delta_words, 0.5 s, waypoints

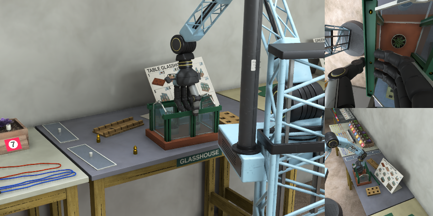R 111 650 1993, 10 97 -20, -43 23 87, 18, tips 0 -45 177, 30 -4 167, 0 -4 167, -30 -4 167. Base. Camera 792, 0 31 95, 100 1 0

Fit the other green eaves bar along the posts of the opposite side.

R down 1 away 1 tipaway 0 open 17t500482500i500500501m500499500r500500501
